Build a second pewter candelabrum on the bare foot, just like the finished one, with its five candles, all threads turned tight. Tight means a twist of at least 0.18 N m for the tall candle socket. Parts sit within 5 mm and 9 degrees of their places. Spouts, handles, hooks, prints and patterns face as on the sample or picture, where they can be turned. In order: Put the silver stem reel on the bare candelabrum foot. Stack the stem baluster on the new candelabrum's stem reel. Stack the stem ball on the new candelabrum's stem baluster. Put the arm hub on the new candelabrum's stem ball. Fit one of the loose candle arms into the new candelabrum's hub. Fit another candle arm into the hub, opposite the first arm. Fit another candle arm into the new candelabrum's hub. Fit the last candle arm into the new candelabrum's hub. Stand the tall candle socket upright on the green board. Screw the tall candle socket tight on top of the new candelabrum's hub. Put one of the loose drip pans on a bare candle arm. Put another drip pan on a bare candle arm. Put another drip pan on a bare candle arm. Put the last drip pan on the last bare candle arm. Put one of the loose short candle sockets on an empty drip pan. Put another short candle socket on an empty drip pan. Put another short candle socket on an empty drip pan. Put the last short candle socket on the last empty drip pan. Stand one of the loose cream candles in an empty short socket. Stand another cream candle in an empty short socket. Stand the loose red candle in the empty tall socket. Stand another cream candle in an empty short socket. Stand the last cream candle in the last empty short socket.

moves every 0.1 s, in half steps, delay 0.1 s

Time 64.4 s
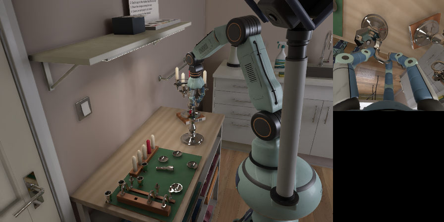C526 R536636565504599510548489587028t500458645i510506648m491507648e572534491

hold
hold
R500500500
R500504500
R500508500
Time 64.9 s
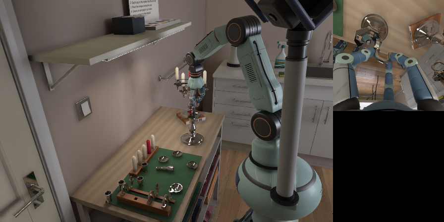C526 R536637565504599510548489587028t500458645i510506648m491507648e572534491

R500510500
R500508500
R500508500
R500508500
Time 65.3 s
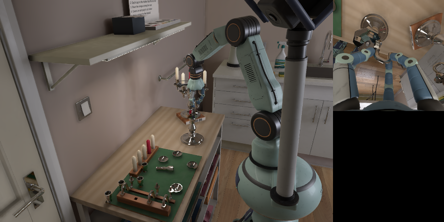C526 R536639565504599510548489587028t500458645i510506648m491507648e572535492

R500508500
R500508500
R500510500
R500510500
